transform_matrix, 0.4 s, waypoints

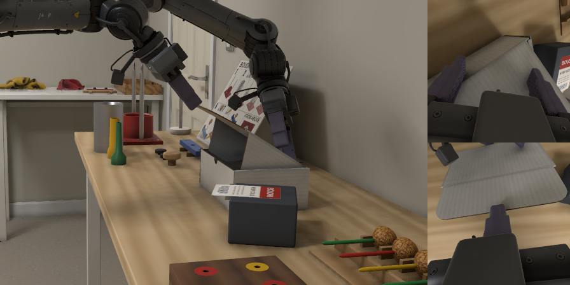R 329 -34 1064, 64 1 -77, 1 -100 0, 0. L 525 -60 965, 1 -57 -82, -51 -71 49, 93. Base. Camera 29 -1175 1186, 29 94 -17, 96 -29 3
right matrix: 0.767 0.013 0.642 0.329 0.008 -1.000 0.011 -0.034 0.642 -0.003 -0.767 1.064; gripper: 0.000
left matrix: 0.859 -0.512 0.007 0.525 -0.416 -0.705 -0.574 -0.060 0.299 0.490 -0.819 0.965; gripper: 0.093
base: 0.000 0.000 0.000

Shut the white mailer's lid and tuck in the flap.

right matrix: 0.714 0.012 0.700 0.333 0.008 -1.000 0.010 -0.033 0.700 -0.002 -0.714 1.032
left matrix: 0.868 -0.497 0.008 0.525 -0.404 -0.715 -0.571 -0.060 0.290 0.492 -0.821 0.965; gripper: 0.092
